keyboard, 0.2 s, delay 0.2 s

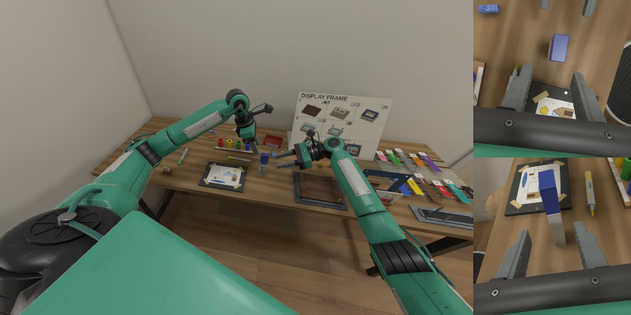R 182 491 484, -90 42 9, 10 1 99, 50. L 81 431 503, 38 92 -4, -11 0 -99, 44. Base. Head 28 44. Camera 588, 0 70 72, 100 0 0

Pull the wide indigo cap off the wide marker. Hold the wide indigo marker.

R> a1 f1 w1
